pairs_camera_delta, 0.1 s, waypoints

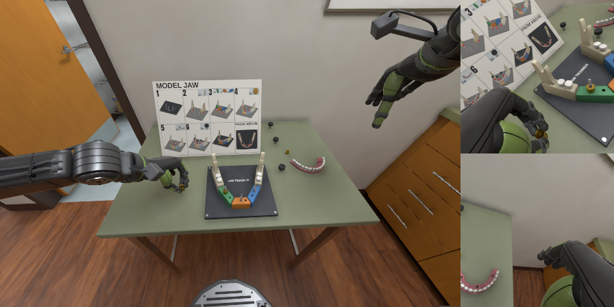R 353 -104 392, 1 71 70, 46 -63 63, 96, tips 15 -12 123, 21 106 124, 4 106 125, -13 107 122, -28 104 102. L -146 97 476, 21 75 62, -34 65 -67, 6, tips 15 -36 124, 24 -57 125, 6 -59 125, -10 -43 56, -22 -41 51. Base. Head -3 44. Camera 1355, 0 -72 -70

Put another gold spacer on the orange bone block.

R: position x=+0 y=+0 z=+0 | L: position x=+65 y=+0 z=-12 rotation rx=-0.1 ry=+0.5 rz=+0.1 grip=-6 thumb thumb_x=+2 thumb_y=-10 thumb_z=-3 index index_x=-2 index_y=+7 index_z=-3 middle middle_x=+0 middle_y=+7 middle_z=-3 ring ring_x=+0 ring_y=+1 ring_z=+0 little little_x=+0 little_y=+0 little_z=+0 | base forward=+0 left=+0 turn_left=+0.0
